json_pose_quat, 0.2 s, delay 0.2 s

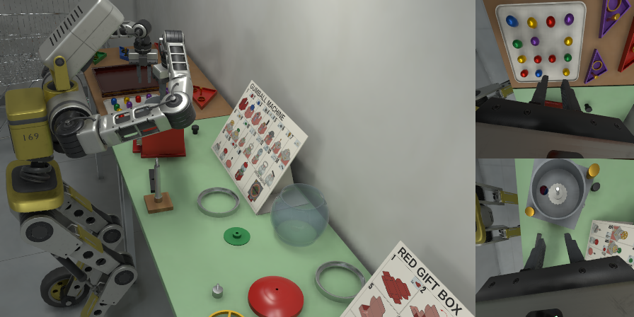R 378 -6 257, -4 16 -99, 96 28 0, 38. L 379 363 156, 0 0 -100, 97 -26 0, 26. Base. Camera -31 -1518 1024, 34 77 -54, 92 -38 5
{"right": {"position": [0.378, -0.006, 0.257], "rotation": [0.065, -0.599, -0.797, -0.052], "gripper": 0.038}, "left": {"position": [0.379, 0.363, 0.156], "rotation": [0.002, 0.792, 0.610, -0.001], "gripper": 0.026}, "base": [0.000, 0.000, 0.000]}

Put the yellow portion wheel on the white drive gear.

{"right": {"position": [0.379, -0.111, 0.251], "rotation": [0.043, -0.603, -0.796, -0.035]}, "left": {"position": [0.379, 0.363, 0.157]}}
